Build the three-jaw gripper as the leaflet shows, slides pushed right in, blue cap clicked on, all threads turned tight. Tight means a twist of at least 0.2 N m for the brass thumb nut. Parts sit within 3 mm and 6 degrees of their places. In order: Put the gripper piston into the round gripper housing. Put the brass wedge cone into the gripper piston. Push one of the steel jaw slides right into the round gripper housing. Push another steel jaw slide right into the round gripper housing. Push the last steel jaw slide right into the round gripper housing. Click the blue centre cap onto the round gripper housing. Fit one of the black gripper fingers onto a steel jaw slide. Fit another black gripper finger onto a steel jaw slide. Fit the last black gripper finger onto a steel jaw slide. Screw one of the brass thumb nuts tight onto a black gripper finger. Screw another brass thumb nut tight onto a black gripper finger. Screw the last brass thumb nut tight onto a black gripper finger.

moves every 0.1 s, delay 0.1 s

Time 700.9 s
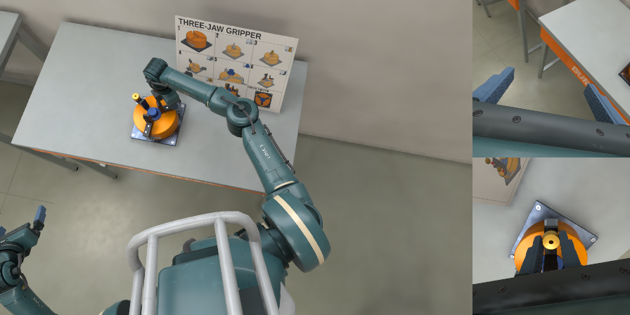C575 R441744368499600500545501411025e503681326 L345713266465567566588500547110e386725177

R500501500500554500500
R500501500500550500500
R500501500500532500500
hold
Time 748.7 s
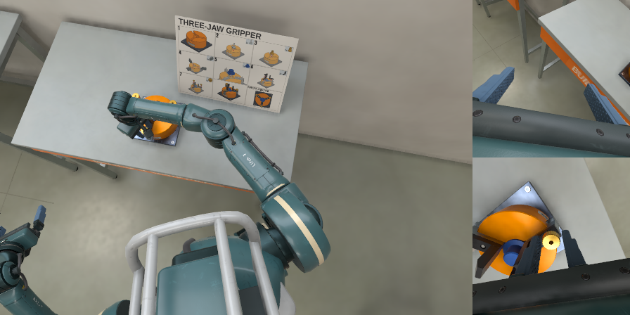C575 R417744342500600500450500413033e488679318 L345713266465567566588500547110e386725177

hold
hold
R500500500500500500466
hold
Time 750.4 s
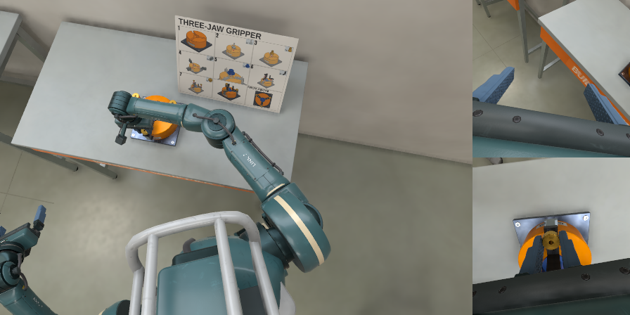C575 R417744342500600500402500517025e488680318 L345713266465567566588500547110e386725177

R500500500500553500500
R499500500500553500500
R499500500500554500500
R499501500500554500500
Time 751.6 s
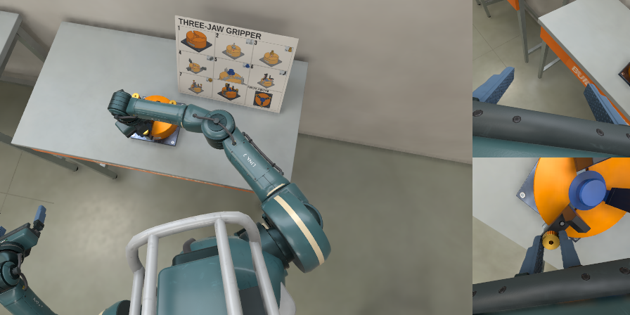C575 R417744342500600500581500559025e488680318 L345713266465567566588500547110e386725177

R500501501500554500500
R500501501500554501500
R500501501500554501500
R500501501500554500500
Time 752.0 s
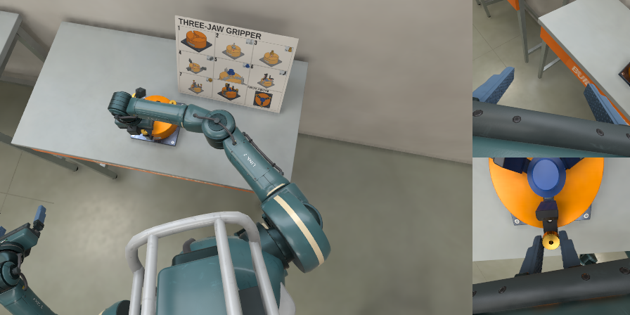C575 R417744342499600500599501485025e488680318 L345713266465567566588500547110e386725177

R500501501500554499500
R500501501500554500500
R500501501500554500500e501505499
R500501501500554500500
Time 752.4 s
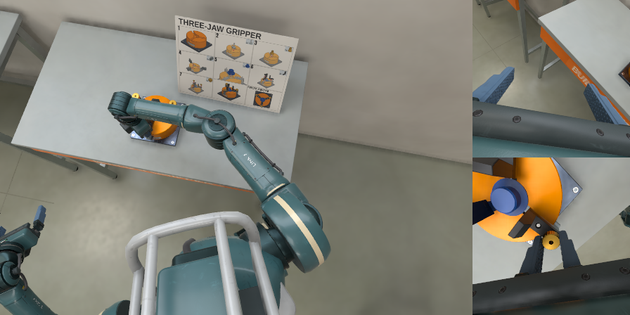C575 R417744342499600500559501419025e488681318 L345713266465567566588500547110e386725177

R500501501500554500500
R500501500500542500500
R500501500500521500500
hold
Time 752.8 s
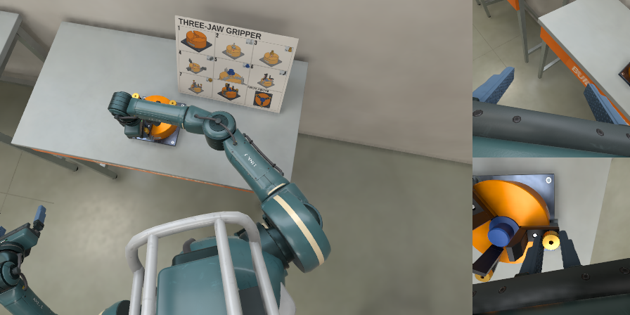C575 R417744342499600500497500400025e489682318 L345713266465567566588500547110e386725177

hold
R500500500500500500510
R500500500500500500509
hold
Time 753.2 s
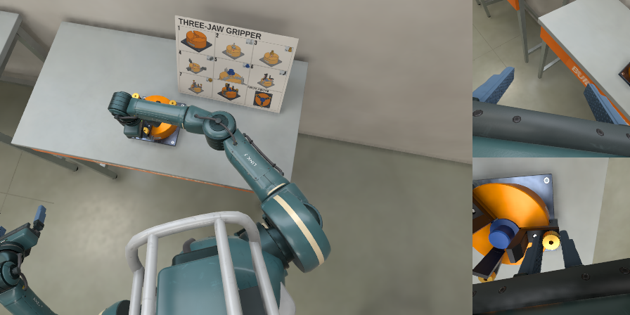C575 R417744342499600500495500400032e489682318 L345713266465567566588500547110e386725177

R500500500
R500500500500497500500
R500500500500479500500
R500500500500458500500
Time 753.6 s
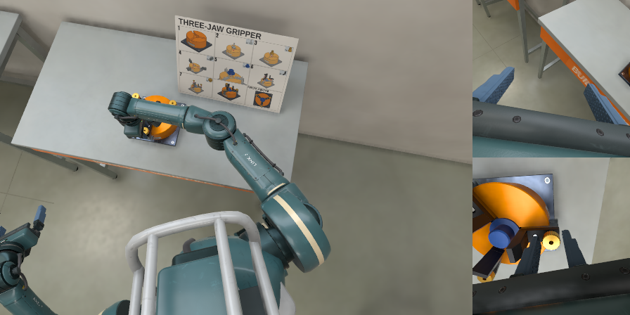C575 R417744342499600500500500400034e489682318 L345713266465567566588500547110e386725177

R500500500500448500500
R500500500500446500500
R500500500500447500500
R500500500500446500500
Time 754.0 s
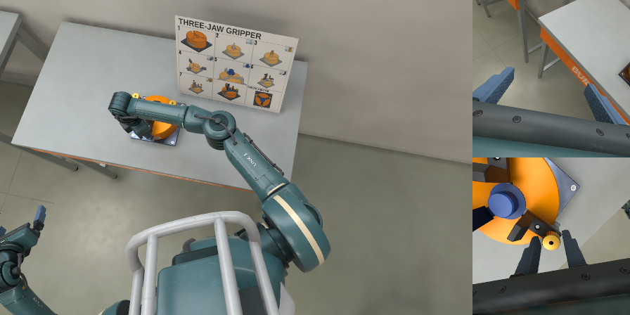C575 R417745342499600500568501426034e489682318 L345713266465567566588500547110e386725177

R500500500500447500500
R500499500500446500500
R500499500500446500500
R500500500500447500500
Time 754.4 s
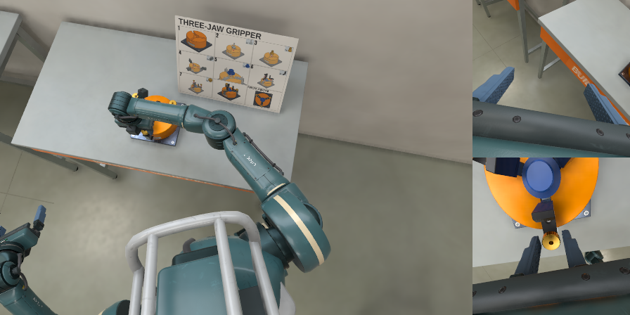C575 R417744342500600500600500495034e489681318 L345713266465567566588500547110e386725177

R500501501500447500500
R500500500500446500500
R500500500500446500500
R500500500500446500500
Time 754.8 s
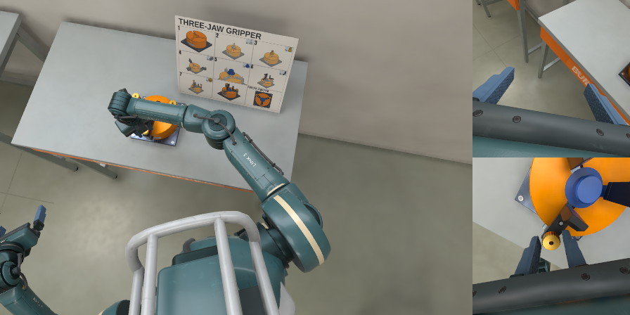C575 R417744342500600500574500567034e488681318 L345713266465567566588500547110e386725177

R500500500500446500500
R500500500500446500500
R500500500499446500500
R500500500499447500500
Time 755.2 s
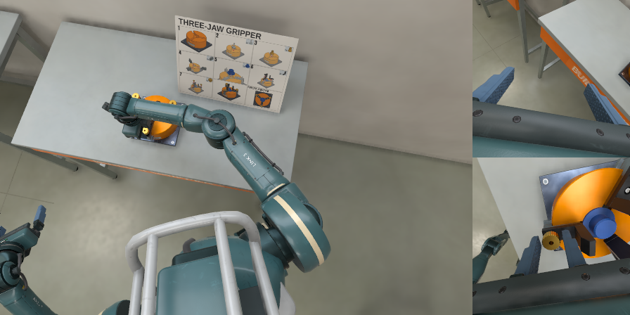C575 R417744342500600500505500600034e488680318 L345713266465567566588500547110e386725177

R500500500500447500500
R500500500500446500500
R500500500500446500500
R500500500500446500500
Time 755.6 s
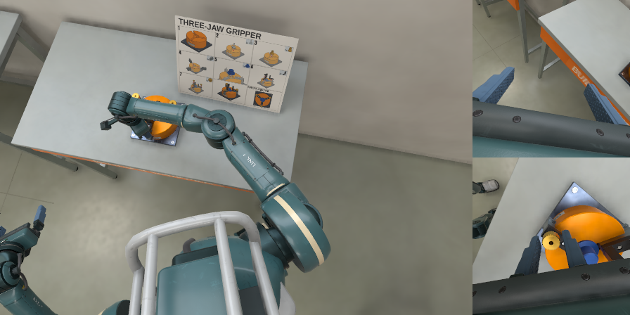C575 R417744342500600500434500575034e488680318 L345713266465567566588500547110e386725177

R500500500500446500500
R500500500500447500500
R500500500499447500500
R500500500499447500500
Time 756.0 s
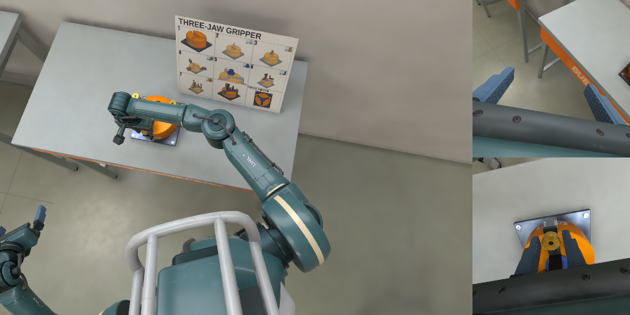C575 R417745342500600500400500506034e488680318 L345713266465567566588500547110e386725177

R500500500500446500500
R500500500500446500500
R500500501500447500500
R500500500500450500500
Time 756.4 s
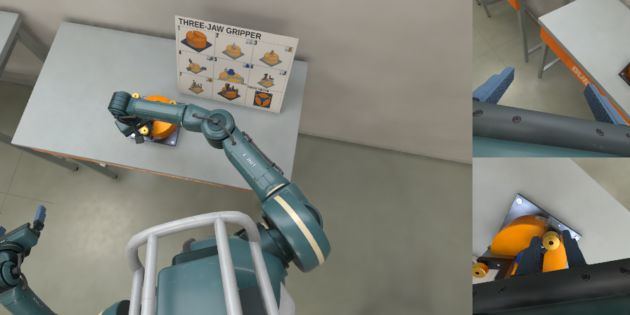C575 R417745342500600500425500434034e488680318 L345713266465567566588500547110e386725177

R500500500500468500500
R500500500500488500500
hold
hold
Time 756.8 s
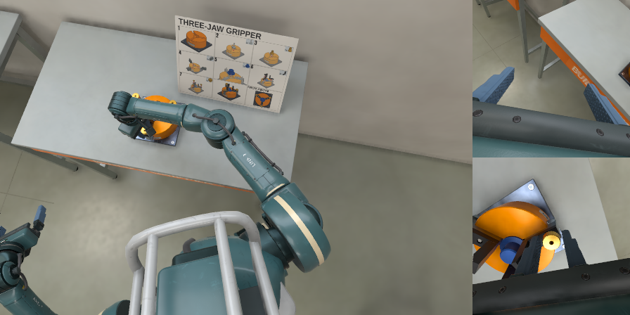C575 R417745342500600500455500411034e488680318 L345713266465567566588500547110e386725177

R500500500500500500466
hold
hold
hold
hold
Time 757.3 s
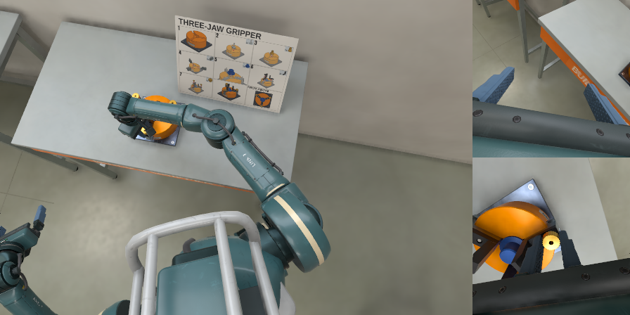C575 R417745342500600500455500411025e488680318 L345713266465567566588500547110e386725177

hold
R500500500500512500500
R500500500500533500500
R500500500500548500500
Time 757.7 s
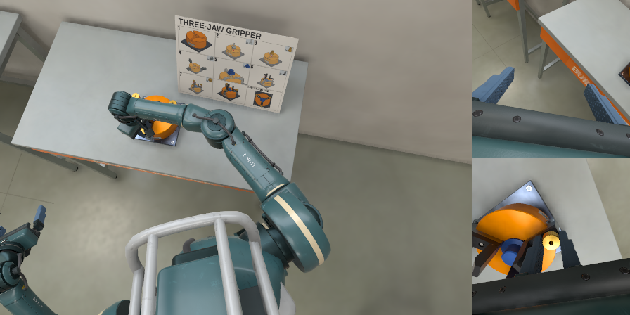C575 R417745342500600500444500417025e488680318 L345713266465567566588500547110e386725177

R500500500500553500500
R500500500500554500500
R500500500500554500500
R500500500500553500500
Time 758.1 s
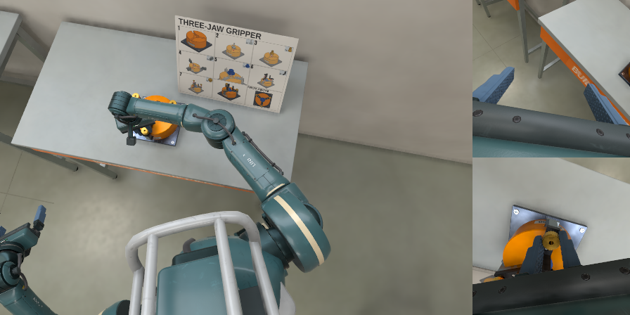C575 R417745342500600500402500479025e488680318 L345713266465567566588500547110e386725177

R500500500500553500500
R500500500500554500500
R500500500500554500500
R500500500500554500500
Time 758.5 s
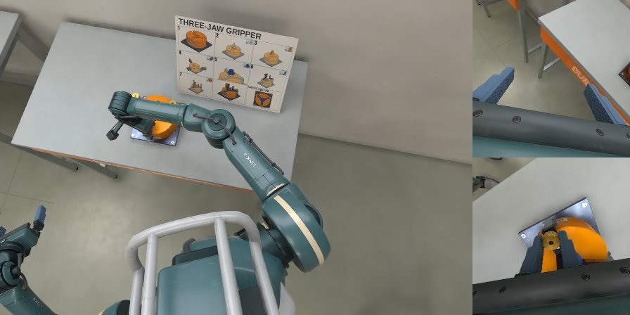C575 R417745342499600500415499553025e488680318 L345713266465567566588500547110e386725177

R499500500500554500500
R499500500500554500500
R499500500500554500500
R500500500500554500500
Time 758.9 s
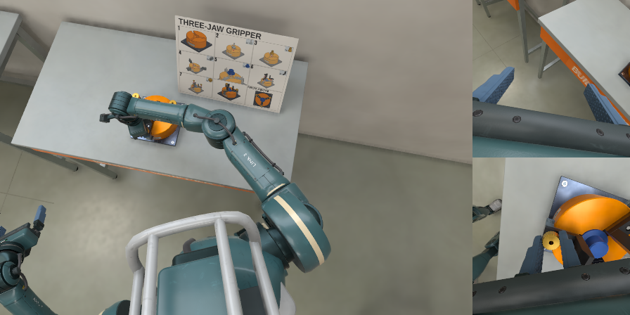C575 R417745342499600500478500598025e488680318 L345713266465567566588500547110e386725177

R500500500500553500500
R500500500500553500500
R499500500500554500500
R499500500500554500500
